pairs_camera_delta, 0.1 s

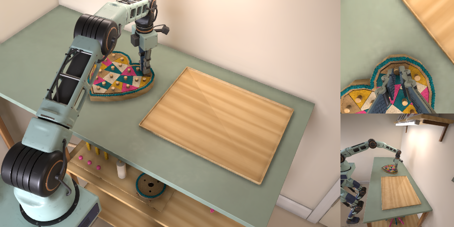R -103 -185 1374, -5 67 74, 54 64 -55, 12. Base. Camera 974, 4 -66 -75

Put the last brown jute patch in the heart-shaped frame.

position x=+0 y=+4 z=+5 grip=-12 | base forward=+0 left=+0 turn_left=+0.0
